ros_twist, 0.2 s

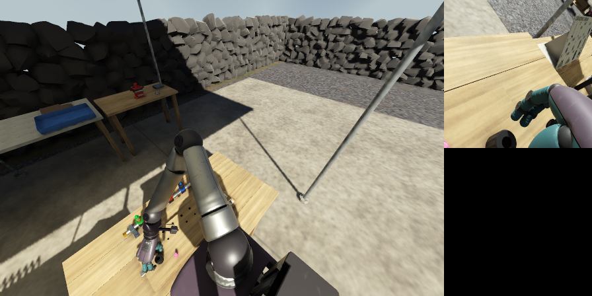R 327 184 57, -1 -2 -100, -49 87 -1, 49, tips 15 15 124, 23 78 125, 7 79 126, -10 40 66, -21 39 60. Base. Camera 1 94 886, 51 -53 -68, -72 -69 0

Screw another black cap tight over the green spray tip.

twist: {linear: {x: -0.002, y: 0.003, z: -0.008}, angular: {x: 0.00, y: 0.00, z: 0.00}}
gripper: {position: 0.048}
thumb: {thumb_x: 0.000, thumb_y: 0.000, thumb_z: 0.000}
index: {index_x: 0.000, index_y: 0.000, index_z: 0.000}
middle: {middle_x: 0.000, middle_y: 0.000, middle_z: 0.000}
ring: {ring_x: 0.000, ring_y: 0.000, ring_z: 0.000}
little: {little_x: 0.000, little_y: 0.000, little_z: 0.000}
cmd_vel: {linear: {x: 0.000, y: 0.000}, angular: {z: 0.00}}
